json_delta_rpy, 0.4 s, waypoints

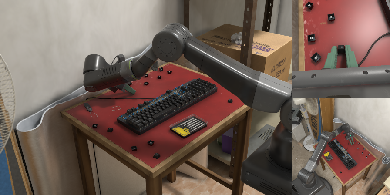R 738 75 16, -9 -69 -72, -99 13 0, 18. Base. Camera -246 918 710, 63 -60 -49, -71 -71 -5

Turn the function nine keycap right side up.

{"arm": {"position": {"x": 0.2, "y": -1.9, "z": -0.4}, "rotation": {"roll": 0.0, "pitch": 0.2, "yaw": 0.0}, "grip": 0.14}, "base": {"forward": -0.1, "left": 0.2, "turn_left": 0.0}}
